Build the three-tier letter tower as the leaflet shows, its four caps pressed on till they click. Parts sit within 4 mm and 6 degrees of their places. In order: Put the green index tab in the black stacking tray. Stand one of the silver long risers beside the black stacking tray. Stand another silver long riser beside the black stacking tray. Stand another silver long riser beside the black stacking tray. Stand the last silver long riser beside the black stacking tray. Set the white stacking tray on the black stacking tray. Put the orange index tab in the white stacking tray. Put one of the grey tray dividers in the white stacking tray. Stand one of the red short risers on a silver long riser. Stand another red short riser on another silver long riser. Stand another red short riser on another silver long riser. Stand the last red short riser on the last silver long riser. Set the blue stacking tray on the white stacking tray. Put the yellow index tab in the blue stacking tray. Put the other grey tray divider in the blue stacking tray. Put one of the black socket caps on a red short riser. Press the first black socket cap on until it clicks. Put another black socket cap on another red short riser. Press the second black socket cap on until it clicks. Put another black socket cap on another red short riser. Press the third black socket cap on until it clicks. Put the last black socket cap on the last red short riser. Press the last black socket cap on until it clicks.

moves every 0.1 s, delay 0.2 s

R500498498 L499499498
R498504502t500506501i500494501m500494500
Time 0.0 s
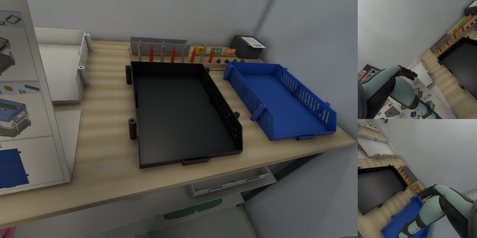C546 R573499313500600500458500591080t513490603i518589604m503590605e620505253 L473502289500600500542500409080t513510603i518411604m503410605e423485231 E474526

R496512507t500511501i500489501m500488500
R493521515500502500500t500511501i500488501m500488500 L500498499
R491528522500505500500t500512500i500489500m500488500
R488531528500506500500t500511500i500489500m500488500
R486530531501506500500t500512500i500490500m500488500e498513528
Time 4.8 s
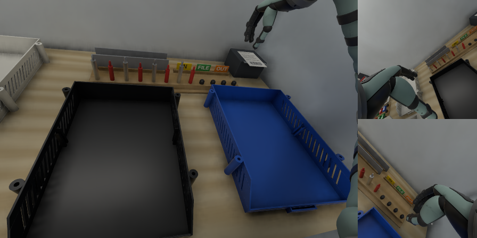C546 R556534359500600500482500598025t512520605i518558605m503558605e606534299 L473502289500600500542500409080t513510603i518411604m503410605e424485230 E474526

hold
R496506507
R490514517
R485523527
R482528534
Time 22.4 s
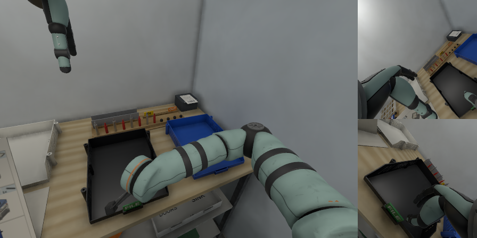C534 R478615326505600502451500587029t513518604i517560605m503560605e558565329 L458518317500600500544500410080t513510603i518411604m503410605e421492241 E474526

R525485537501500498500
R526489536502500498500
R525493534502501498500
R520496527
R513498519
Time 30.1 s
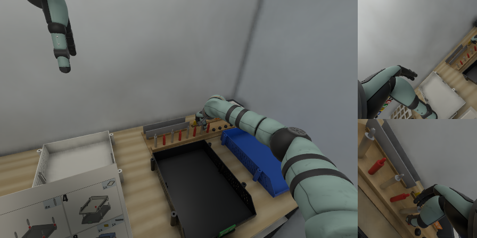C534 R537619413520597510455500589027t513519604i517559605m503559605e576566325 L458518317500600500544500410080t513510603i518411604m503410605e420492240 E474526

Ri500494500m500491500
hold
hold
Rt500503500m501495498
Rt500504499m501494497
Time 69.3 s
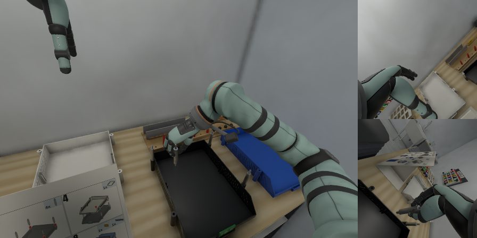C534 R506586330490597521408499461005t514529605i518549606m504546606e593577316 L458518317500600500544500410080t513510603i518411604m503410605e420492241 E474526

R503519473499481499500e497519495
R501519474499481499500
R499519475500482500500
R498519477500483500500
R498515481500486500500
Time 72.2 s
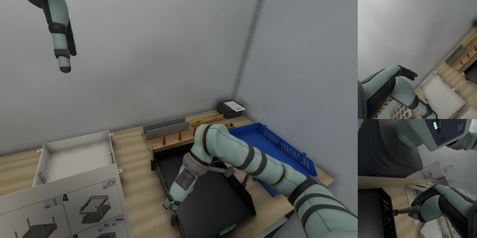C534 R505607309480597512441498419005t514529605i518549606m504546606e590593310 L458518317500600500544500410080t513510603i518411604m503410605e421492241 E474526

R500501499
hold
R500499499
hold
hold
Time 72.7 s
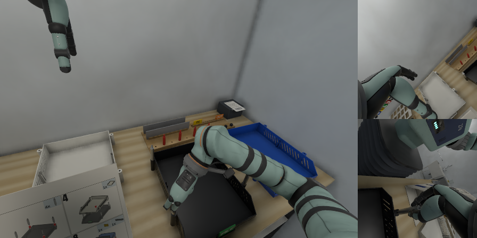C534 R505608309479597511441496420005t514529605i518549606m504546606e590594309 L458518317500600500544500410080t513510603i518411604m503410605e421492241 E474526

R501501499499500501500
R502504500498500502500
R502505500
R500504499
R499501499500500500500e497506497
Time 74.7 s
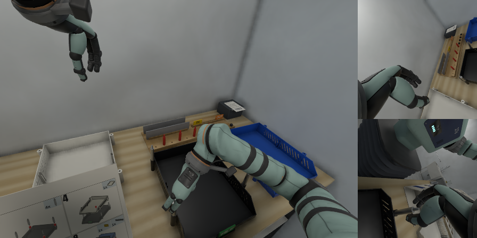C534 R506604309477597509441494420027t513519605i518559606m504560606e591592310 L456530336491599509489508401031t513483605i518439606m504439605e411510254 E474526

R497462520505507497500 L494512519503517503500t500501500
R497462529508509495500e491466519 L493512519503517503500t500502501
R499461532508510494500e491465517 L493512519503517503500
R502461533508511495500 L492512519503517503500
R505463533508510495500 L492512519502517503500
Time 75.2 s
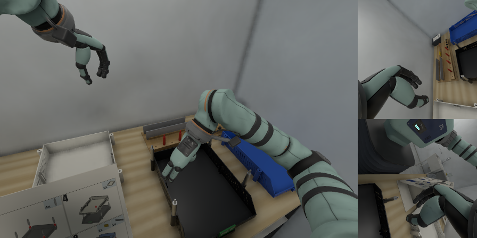C534 R505584322487597521431506428027t513520604i518560606m504560606e588573320 L453537347489598516457510410028t513481605i518440606m504440605e411522261 E474526

R508463534508510495500 L493511518502516503500
R510463534508510495500 L494509514502513502500
R512464534508509495500 L495506509502509502500
R514466534508509495500 L496503504
R515466533508509495500 L499500500501501500500
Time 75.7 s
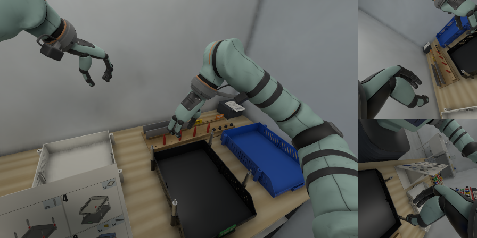C534 R511564342501594535420522444027t513520604i518560606m504560606e586554323 L449543357490597522435510425028t513481605i518440606m504440605e416530266 E474526

R516466533508509495500
R518467534507508495500
R519468534507508496500 L499498497
R520469534507508496500
R521469534507508495500
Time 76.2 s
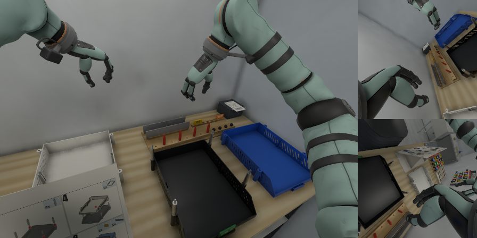C534 R521546362515588545415535461028t513520604i518560606m504560606e582541323 L449544357490597522434510426028t513481605i518440606m504440605e416530267 E474526

R522469534507507495500
R522470533507507495500
R522472531507507495500e474487504
R518477525506506496500e476489503
R512484517504504497500
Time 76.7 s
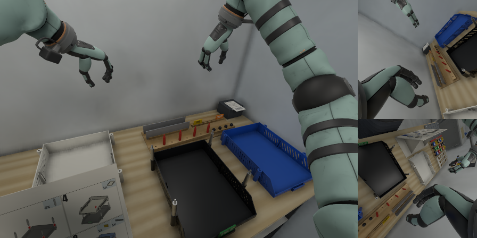C534 R534530381528581551413544477028t513519604i518560606m504560606e572530324 L449543357490597522434510425028t513481605i518440606m504440605e416530267 E474526

R506491508 L500498498
hold
hold
hold
hold
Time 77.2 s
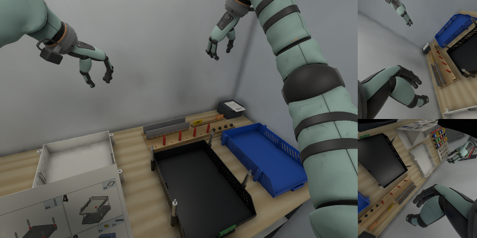C534 R537526387532579552414547482028t513519604i518560606m504560606e568527324 L449544357490597522434510425028t513481605i518440606m504440605e416530267 E474526

hold
R499498497 L498497496
hold
R499498497
hold
hold
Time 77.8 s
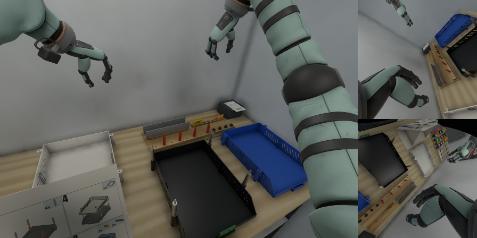C534 R537526387532579552414547482028t513519604i518560606m504560606e568527324 L448543357490597522434510425028t513481605i518440606m504440605e415530266 E474526

B500501500
B500507500
L499498497 B500519500
B500531499
R491495494501500499500 B500541499
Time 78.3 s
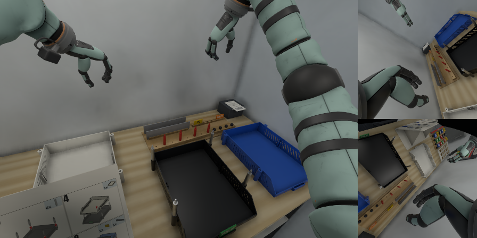C534 R536527387532579552413547482028t513519604i518560606m504560606e565527323 L448543356489597522434510425028t513481605i518440606m504440605e412530265 E474526

R493496494 B500551500
B500558500
B500562499
B500563499
B501562499
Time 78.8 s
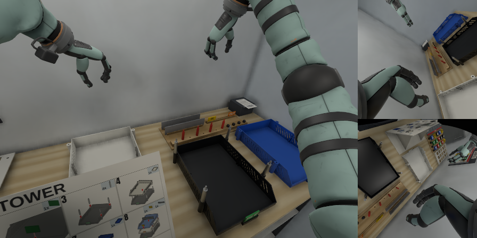C534 R536526387532578553414548482028t513519604i518560606m504560606e568528324 L448543356490597522434510425028t513481605i518440606m504440605e415530266 E474526

B501558499
B500552500
B500544500
B500534500
B500522500
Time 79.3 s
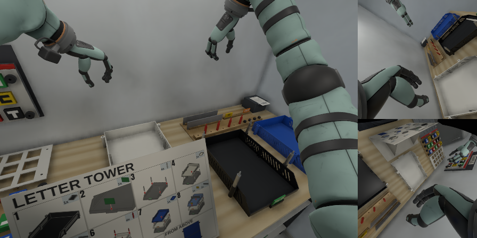C534 R537526387533578553414548482028t513519604i518560606m504560606e570528324 L449543357490597522434511426028t513481605i518440606m504440605e417530267 E474526

B500510500
L506499501
hold
hold
hold
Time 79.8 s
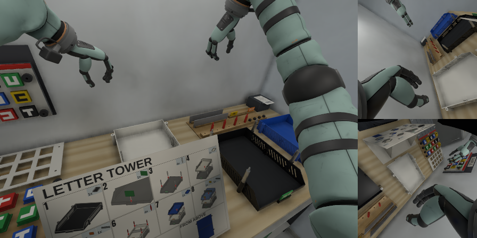C534 R537527387532579553414547482028t513519604i518560606m504560606e568528324 L449543357490597522434510426028t513481605i518440606m504440605e415530266 E474526

hold
hold
hold
hold
hold
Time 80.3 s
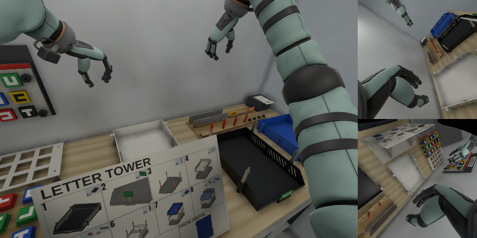C534 R537526387532579553414548482028t513519604i518560606m504560606e569528324 L449543357490597522434510425028t513481605i518440606m504440605e415530267 E474526

hold
R498502498 L498503498e502507505
R498508498e500508502 L498509499e500518506
R499516500e502514503 L499517500e498527509
R499521501499500500500e502521505 L499522500499500500500e495533510
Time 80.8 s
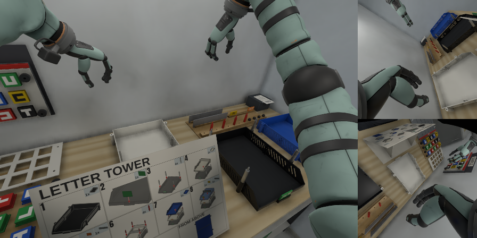C534 R537527386532579553414548482028t513519604i518560606m504560606e570527324 L449544356490597522434510426028t513481605i518440606m504440605e415531267 E474526

R499525500e503525506 L499525500e493535510
R499528499e506528507 L499529499e491537509
R499526498e505526506 L499526498e492534508
R499521497e503523506 L499521497e494529508
R500515497500500500500e500518505 L499515497e495524507
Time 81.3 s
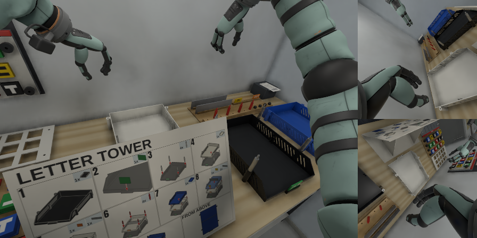C537 R541526379533579552414548482028t513519604i518560606m504560606e578526317 L453544349490597521434510426028t513481605i518440606m504440605e414535263 E474526

R500515498e499519505 L500515498500500499500e495524508
R500520498e500523506 L500520499e495528509
R499520499e501523506 L499520499e494527509
R499518498e500522506 L500518498e494526509
R500517497e500522506 L500517497e494526509
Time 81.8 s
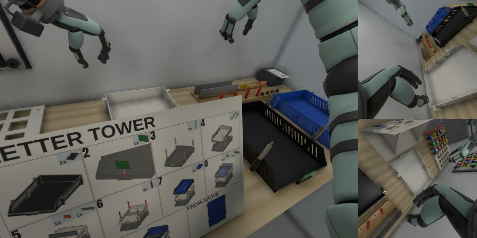C541 R546523371533579552414548483028t513519604i518560606m504560606e585522311 L457540342491597521433510426028t513481605i518440606m504440605e414534260 E474526

R500516497e500522506 L500517497e494525509
R500515496e499521506 L500515497e495524509
R501512496e499520505 L500513496e495522509
R501507496501500500500e496516505 L501507496501500501500e497518508
R501500495 L501500496
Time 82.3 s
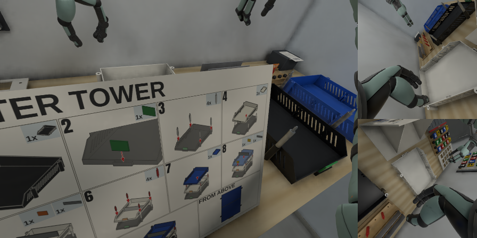C545 R552515361534579551414548484028t513519604i518560606m504560606e591516303 L463532332491597522432510427028t513481605i518440606m504440605e414529256 E474526

L501496496
hold
hold
hold
hold
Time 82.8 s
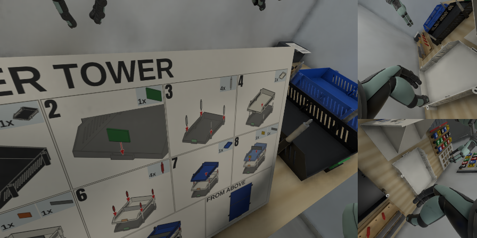C546 R554511357534578552413548485028t513519604i518560606m504560606e592514301 L465528330490597523432510427028t513481605i518440606m504440605e415526255 E474526

R499499499 Le498497498
Le496487494
Le495482490
Le497477489
Le498478489
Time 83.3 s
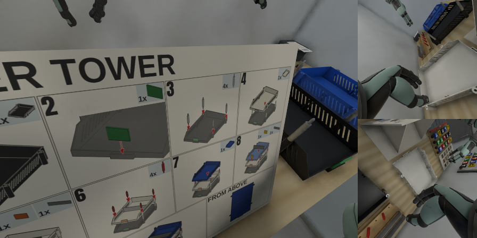C546 R554510357534579552413548484028t513519604i518560606m504560606e592513300 L465527329490597522432510427028t513481605i518440606m504440605e413520252 E474526

Le500484491
hold
hold
hold
hold
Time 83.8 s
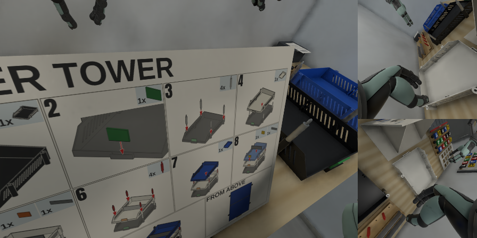C546 R554511357534579552414548484028t513519604i518560606m504560606e592513301 L465528330490597523432510427028t513481605i518440606m504440605e412513248 E474526

hold
Re499498499
Re501492495
Re502490493 Le501500500
Re502489493
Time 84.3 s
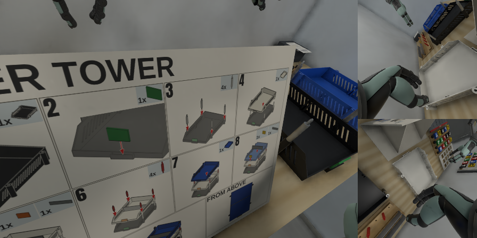C546 R554511357534579552414548484028t513519604i518560606m504560606e593511299 L465528329490597522432510427028t513481605i518440606m504440605e413513248 E474526

Re502488492
Re501489492
Re500488491
Re499487491
Re498487492
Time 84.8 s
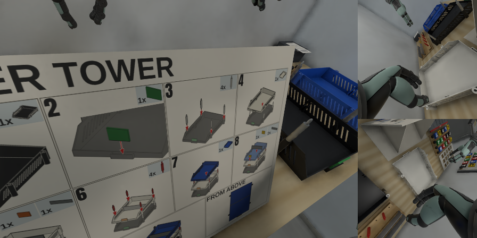C546 R554511357534579552414548484028t513519604i518560606m504560606e595505294 L465528330490597522432510427028t513481605i518440606m504440605e413512247 E474526

hold
Re497496498
hold
hold
hold
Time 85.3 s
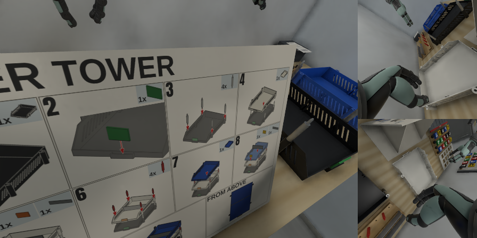C546 R554510357534579552414548484028t513519604i518560606m504560606e596500290 L465527329490597522432510427028t513481605i518440606m504440605e413512248 E474526

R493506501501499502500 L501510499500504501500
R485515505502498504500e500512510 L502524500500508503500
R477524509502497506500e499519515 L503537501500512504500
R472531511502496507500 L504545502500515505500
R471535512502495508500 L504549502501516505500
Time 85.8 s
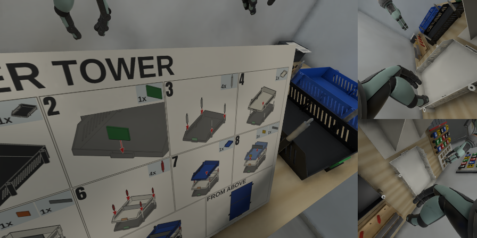C546 R548517360528579554411543483028t513519604i518560606m504560606e596505294 L466538330489597524424507435028t513481605i518440606m504440605e411518250 E474526

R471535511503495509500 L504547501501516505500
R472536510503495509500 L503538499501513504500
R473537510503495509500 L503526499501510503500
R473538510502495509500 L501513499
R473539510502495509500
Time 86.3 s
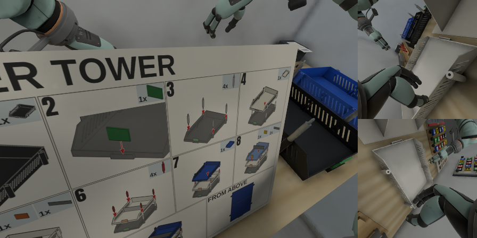C546 R532537367512580559408531477028t512519604i518560606m504560606e597513298 L468560331487595528410501457028t513481605i518440606m504440605e410532253 E474526

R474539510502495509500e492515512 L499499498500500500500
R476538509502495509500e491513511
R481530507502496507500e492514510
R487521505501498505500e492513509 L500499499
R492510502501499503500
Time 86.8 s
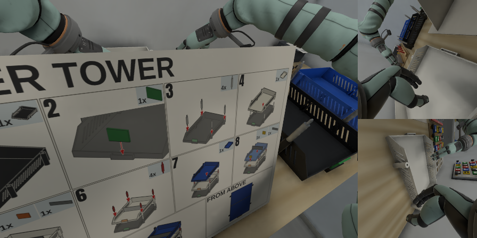C546 R518559373495579561406517470028t513519604i518560606m504560606e594521304 L468562332487595528409500458028t513481605i518440606m504440605e409534253 E474526

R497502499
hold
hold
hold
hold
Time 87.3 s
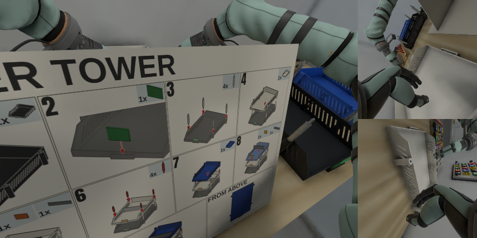C546 R516561373492578562406515469028t513519604i518560606m504560606e593522304 L468561331487595528409500458028t513481605i518440606m504440605e410533253 E474526

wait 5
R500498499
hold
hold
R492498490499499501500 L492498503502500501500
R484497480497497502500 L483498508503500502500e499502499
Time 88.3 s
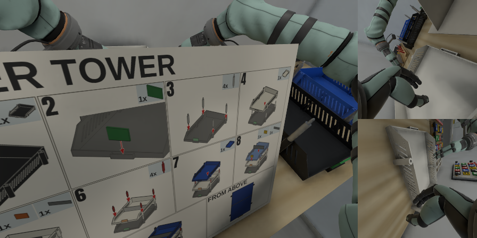C546 R517561373492578562406515469028t513519604i518560606m504560606e593522304 L468561331487595528409500458028t513481605i518440606m504440605e410533253 E474526

R478497473497496503500 L475498513504499503500e499502499
R475497469496496503500 L470498516505499504500e499504499
R478497472496497503500 L468498518506499504500
R483497478497497502500 L468497518506499504500
R491498487 L468498518506499504500
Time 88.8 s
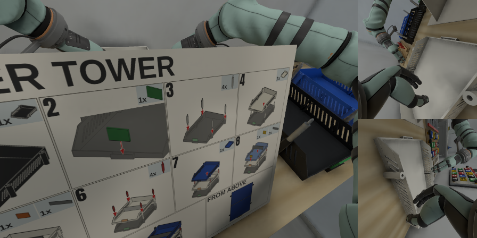C546 R506561362486581557407509464028t513519604i518560606m504560606e593521304 L456561339483592534410499457028t513481605i518440606m504440605e408535253 E474526

R497498495 L469498517506499504500
L475498514505499504500
L482498509504499503500
L490498504
hold
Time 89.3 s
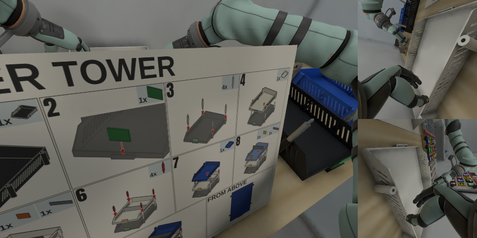C546 R503561357484582555408508462028t513519604i518560606m504560606e592521304 L440561349476587542410497456028t513481605i518440606m504440605e409537253 E474526

hold
hold
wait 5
L501498499
hold
hold
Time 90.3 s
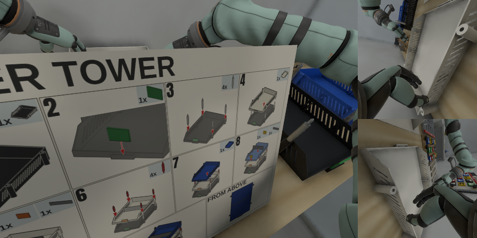C546 R503561358484582555408507462028t513519604i518560606m504560606e592521304 L439561350475587543411497455028t513481605i518440606m504440605e409537254 E474526

hold
R499509499500500501500t500506500i500493500m500494500 L499509497t500493500i500506500m500505500
R499519499 L499519497
R500522499501501500500i500493500m500494500 L500523498501500499500t500494500i500507500m500505500
R500520499t500504500i500493499m500494499 L500521499t500494500i500507500m500505500
